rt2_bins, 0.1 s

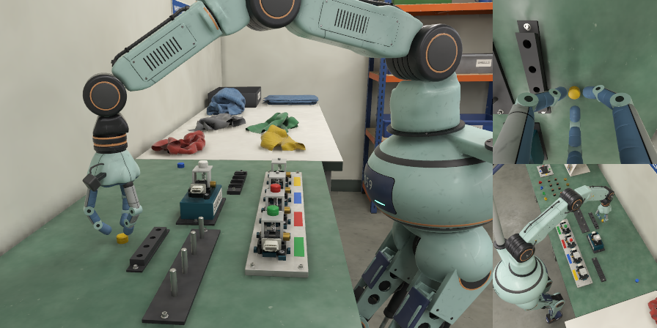R 637 109 34, -1 1 -100, 71 -70 -1, 30, tips 0 -23 147, 20 11 146, -20 12 146. Base. Camera 502 892 364, -14 -95 -27, -99 15 -2

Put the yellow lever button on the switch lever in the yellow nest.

0 128 128 124 128 128 128 201 128 128 128 128 128 128 128 128 128 128 128 128
